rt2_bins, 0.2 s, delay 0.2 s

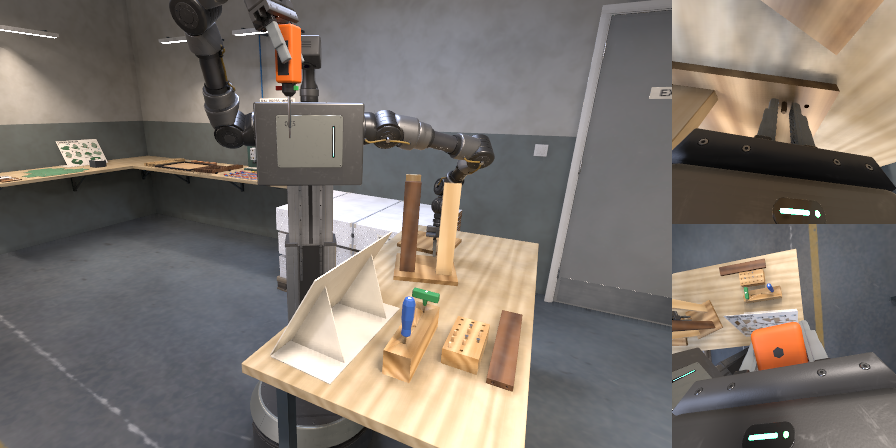R 540 -36 733, 21 38 -90, 88 -47 0, 42. L -70 542 37, 24 -9 -97, 37 93 0, 17. Base. Camera 1366 -4 636, -95 7 -30, 7 100 1

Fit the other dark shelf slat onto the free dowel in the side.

0 128 128 128 128 128 128 181 128 129 138 128 128 126 123 128 128 128
